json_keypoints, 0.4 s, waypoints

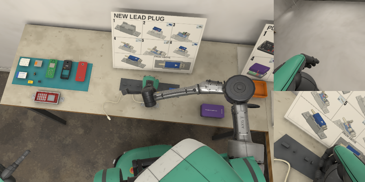R 493 9 17, 0 0 -100, 96 -28 0, 2, tips 18 33 107, 19 57 108, 7 43 65, -10 41 58, -22 40 53. L 263 548 248, 88 -48 6, -43 -83 -35, 96, tips 15 12 123, 21 -106 124, 4 -106 125, -13 -107 122, -28 -104 102. Camera 166 113 1012, 30 -5 -95, -14 -99 1
{"right": {"points": [492.5, 8.6, 136.6, 482.1, 11.7, 16.6, 503.2, 5.6, 16.7], "thumb": [18.1, 33.5, 106.5], "index": [18.9, 57.5, 107.9], "middle": [6.7, 43.4, 65.1], "ring": [-10.1, 40.9, 58.3], "little": [-21.5, 40.2, 52.8]}, "left": {"points": [158.0, 604.9, 240.3, 238.4, 499.4, 227.4, 288.1, 596.1, 268.0], "thumb": [15.0, 12.0, 123.1], "index": [21.1, -105.6, 124.2], "middle": [4.0, -106.2, 125.3], "ring": [-12.6, -106.9, 121.5], "little": [-28.1, -104.4, 102.2]}}

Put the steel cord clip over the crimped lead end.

{"right": {"points": [471.6, 7.8, 172.9, 462.1, 10.5, 52.9, 481.4, 5.1, 52.9], "thumb": [18.4, 36.8, 104.2], "index": [19.4, 53.5, 106.0], "middle": [6.7, 44.5, 64.5], "ring": [-10.4, 41.1, 58.2], "little": [-21.4, 41.1, 52.0]}, "left": {"points": [157.9, 604.9, 240.3, 238.3, 499.5, 227.4, 287.9, 596.2, 268.0]}}
